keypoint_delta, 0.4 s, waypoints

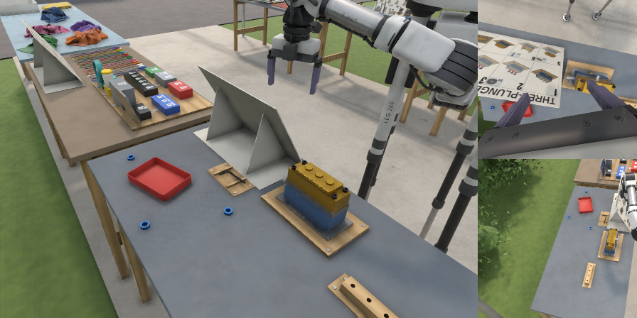R 143 329 809, 0 100 0, 86 0 -51, 110. Base. Camera 639, 0 58 82, 100 0 0

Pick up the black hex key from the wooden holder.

R500500500 B516514482
